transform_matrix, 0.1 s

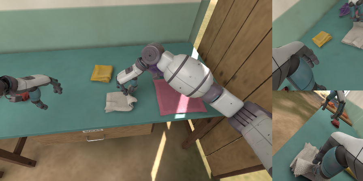R 622 -5 891, 0 2 -100, 1 100 2, 1, tips 21 43 154, 30 64 155, 5 65 154. L 576 346 945, 0 0 -100, -92 39 0, 71, tips 21 -13 153, 30 -104 155, 6 -104 155. Base. Head -6 52. Camera 183 -8 1451, 62 -6 -78, -10 -99 0
right matrix: -1.000 0.009 0.002 0.622 0.009 1.000 0.020 -0.005 -0.002 0.020 -1.000 0.891; gripper: 0.001; thumb: 0.021 0.043 0.154; index: 0.030 0.064 0.155; middle: 0.005 0.065 0.154
left matrix: -0.387 -0.922 -0.003 0.576 -0.922 0.387 -0.001 0.346 0.002 0.003 -1.000 0.945; gripper: 0.071; thumb: 0.021 -0.013 0.153; index: 0.030 -0.104 0.155; middle: 0.006 -0.104 0.155
base: 0.000 0.000 0.000
head: -0.101 0.901

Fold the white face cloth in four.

right matrix: -1.000 0.009 0.004 0.622 0.009 1.000 0.021 0.017 -0.004 0.021 -1.000 0.887; gripper: 0.000; thumb: 0.024 0.066 0.146; index: 0.029 0.050 0.149; middle: 0.006 0.058 0.151
left matrix: -0.387 -0.922 -0.003 0.576 -0.922 0.387 -0.002 0.346 0.003 0.002 -1.000 0.944; thumb: 0.022 -0.013 0.153; index: 0.030 -0.103 0.155
head: -0.100 0.900
